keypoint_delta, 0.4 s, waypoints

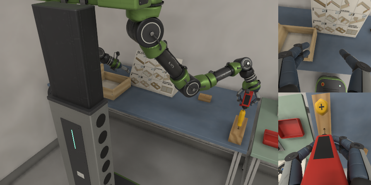R 614 697 1081, 2 100 6, -86 -1 51, 35, tips 0 -26 144, 12 26 146, -12 26 146. L -123 640 1410, 33 69 64, 88 2 -48, 79, tips 0 48 145, 12 -47 147, -12 -47 147. Base. Camera 905, 0 50 86, 100 1 0

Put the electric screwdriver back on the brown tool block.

R500509500488500508513501492t500540479i500466485m500466487 L500500500504500498496500502t500500500i500500500m500500500 B500500500
